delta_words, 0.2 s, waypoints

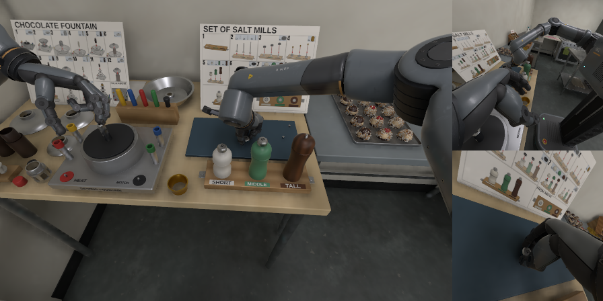R 64 508 505, 0 100 1, 53 -1 85, 19, tips 17 28 124, 25 64 125, 6 65 125, -13 40 67. L -293 284 326, 32 70 -64, -90 0 -44, 56, tips 16 -10 124, 27 -83 125, 6 -83 124, -13 -40 67. Base. Head 0 49. Camera 1396, 0 75 66, 100 0 0

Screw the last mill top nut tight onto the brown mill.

R right 0 close 17t501512496i500495498m500496498r500500497 L right 0 close 1t500501500i500500500m500500500r500500500
